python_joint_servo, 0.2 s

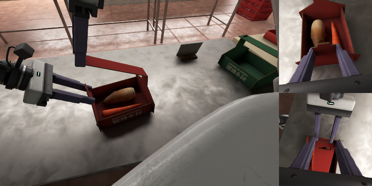R joints 129 34 -110 92 -51 76 -25, 475 -93 264, 7 31 -95, 97 -22 0, 49. L joints 82 23 -83 81 -62 62 -55, 479 -77 115, -16 -71 -69, -97 22 0, 49. Torso joints 337. Base. Head -35 49. Camera 133 -45 464, 54 -38 -75, -58 -82 0
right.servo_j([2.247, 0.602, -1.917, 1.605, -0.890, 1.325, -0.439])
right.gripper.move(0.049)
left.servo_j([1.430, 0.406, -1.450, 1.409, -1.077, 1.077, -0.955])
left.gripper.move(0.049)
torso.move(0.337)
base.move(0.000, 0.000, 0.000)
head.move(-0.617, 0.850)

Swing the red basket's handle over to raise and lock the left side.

right.servo_j([2.238, 0.607, -1.916, 1.613, -0.891, 1.310, -0.438])
right.gripper.move(0.041)
left.servo_j([1.437, 0.401, -1.454, 1.408, -1.081, 1.083, -0.944])
left.gripper.move(0.070)
